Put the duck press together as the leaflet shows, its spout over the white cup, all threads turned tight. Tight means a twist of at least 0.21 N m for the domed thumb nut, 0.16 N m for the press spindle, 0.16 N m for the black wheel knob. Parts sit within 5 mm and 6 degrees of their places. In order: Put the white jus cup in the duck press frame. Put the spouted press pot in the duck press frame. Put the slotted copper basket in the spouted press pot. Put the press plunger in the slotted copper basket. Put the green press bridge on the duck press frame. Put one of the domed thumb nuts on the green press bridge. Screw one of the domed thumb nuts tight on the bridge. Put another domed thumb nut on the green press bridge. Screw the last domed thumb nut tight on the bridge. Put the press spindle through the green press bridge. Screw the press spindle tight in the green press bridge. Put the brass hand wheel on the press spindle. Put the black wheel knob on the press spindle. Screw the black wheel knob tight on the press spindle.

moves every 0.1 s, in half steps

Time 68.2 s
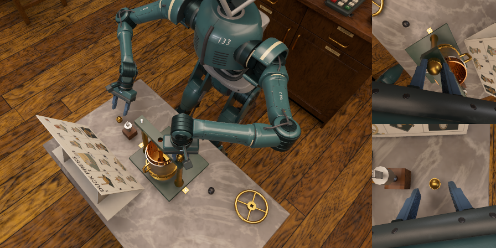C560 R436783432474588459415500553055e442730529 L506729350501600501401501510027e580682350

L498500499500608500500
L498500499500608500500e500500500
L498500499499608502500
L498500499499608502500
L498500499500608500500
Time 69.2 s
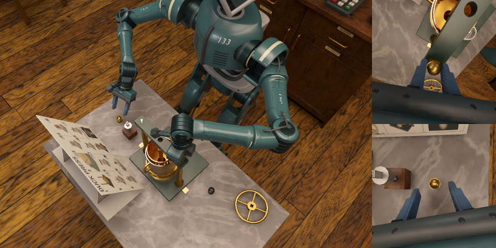C560 R436783432474588459415500553055e442730529 L506729350501600500556499583027e580684350

L498500501501606502500
L498500501500608500500
L498500501500608500500
L498500501500608500500
L498500501502608499500
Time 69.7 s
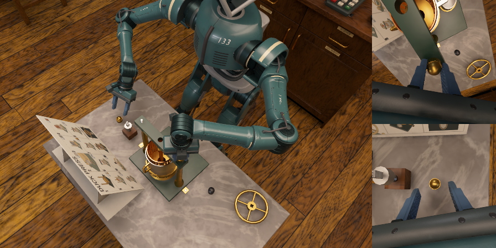C560 R436783432474588459415500553055e442730529 L506729350501600500600499495027e580686350

L498500501502608499500e498498501
L498500501500606500500
L498500501500604500500
L498500501500588500500
L500500500501568502500
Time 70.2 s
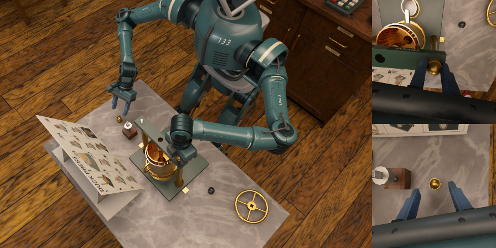C560 R436783432474588459415500553055e441730529 L506729350501600500553499415027e579686350

L500500500501538502500
L500500500500514500500
hold
hold
L500500500500476500511
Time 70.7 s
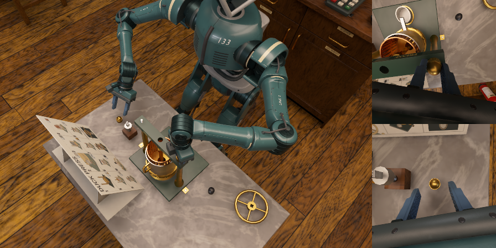C560 R436783432474588459415500553055e441730529 L506729350501600500537500407027e580687349

L500500500500448500500
L500500500500422500500
L500500500500402500500e498492501
L500500500500394500500
L500500500500392500500
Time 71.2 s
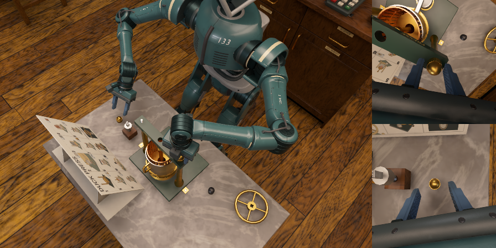C560 R436783432474588459415500553055e441730529 L506729350501600500591499458038e580686350

L500500500500390500500
L500500500500390500500
L500500500500392500500e502488501
L500500500500392500500
L500498500500392500500
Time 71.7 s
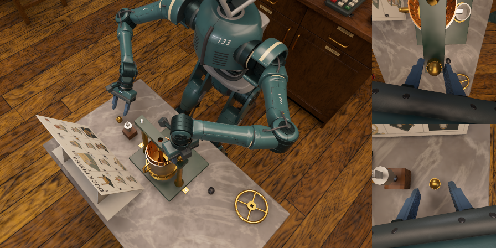C560 R436783432474588459415500553055e441730529 L506729350501600500582499558038e580684350

L500500500500390500500
L500500500500390500500
L500500500500390500500
L500500500500390500500
L500500500500392500500
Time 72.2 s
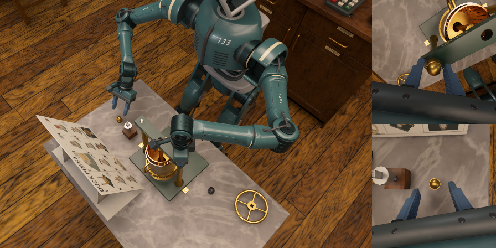C560 R436783432474588459415500553055e441730529 L506729350501600501491500600038e580684350

L500500500500392500500e502488501
L500500500500392500500
L500500500500392500500
L500500500500390500500
L500500500499390498500
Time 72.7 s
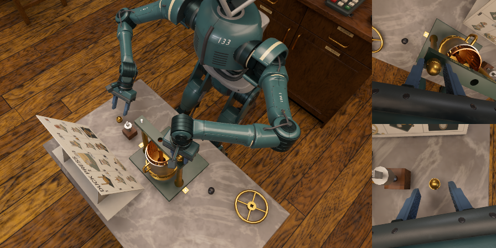C560 R436783432474588459415500553055e441730529 L506729350501600501410500543038e580682350

L500500500499390498500
L500500500500392500500
L500500500500392500500
L500500500500390500500e502490501
L498500501500396500500
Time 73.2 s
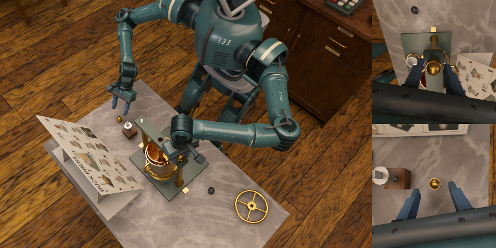C560 R436783432474588459415500553055e441730529 L506729350501600500418501443038e580681350

L500500500500418500500
L500500500500450500485
L500500500500496500500
L500500500500540500500
L499500498500574500500
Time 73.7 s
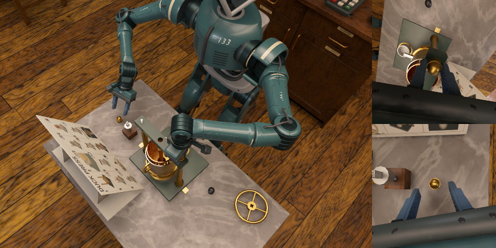C560 R436783432474588459415500553055e442730529 L506729350501600500440501420028e580680350

L499500498500596500500
L499500498500606500495
L499500498500608500500e500500500
L499500498500610500500
L498500499500608500500
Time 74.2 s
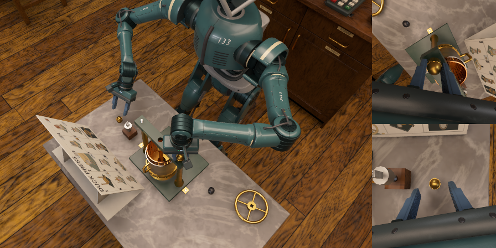C560 R436783432474588459415500553055e442730529 L506729350501600501401501511028e580682350

L498500499500608500500
L498500499501608502500
L498500499501610502500
L498500499501610502500e500500500
L498500499501608502500
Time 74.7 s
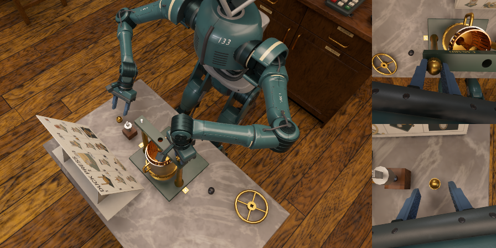C560 R436783432474588459415500553055e442730529 L506729350502600501457500590028e580683350

L498500499501608502500
L498500499501608502500
L498500499501610502500
L496500499501610502500
L496500501500610500500
